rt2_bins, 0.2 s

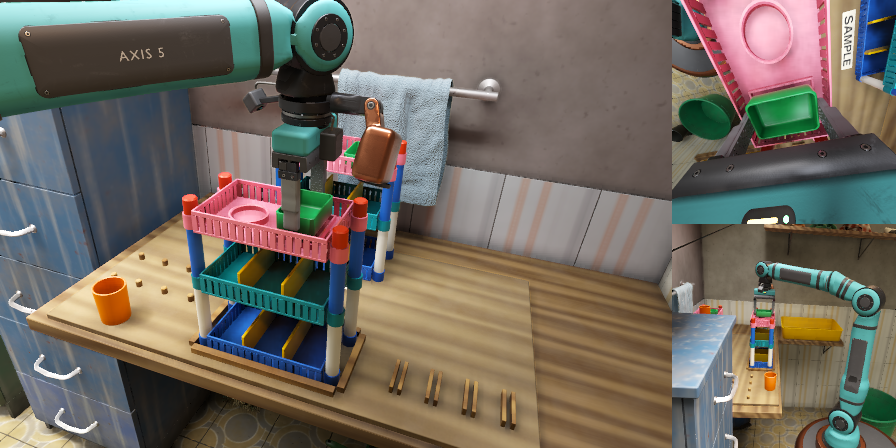R 559 -187 285, 0 0 -100, 97 25 0, 84. Camera 111 -514 563, 75 46 -48, 55 -84 5

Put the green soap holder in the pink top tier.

0 129 128 125 128 128 128 83
